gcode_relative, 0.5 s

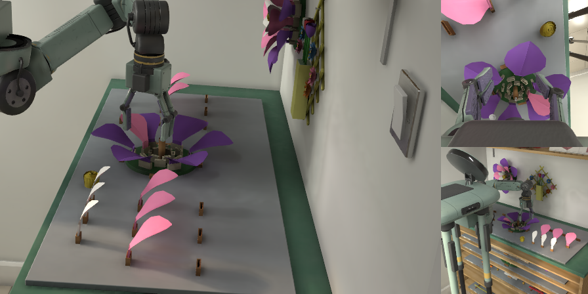R 561 -93 134, 0 4 -100, -94 35 1, 82. Base. Camera 668 -1512 695, 4 92 -39, 100 -1 8

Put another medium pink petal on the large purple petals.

G91 G1 X20.7 Y-75.1 Z-4.9 A0.6 B-0.1 C55.3 S82.4
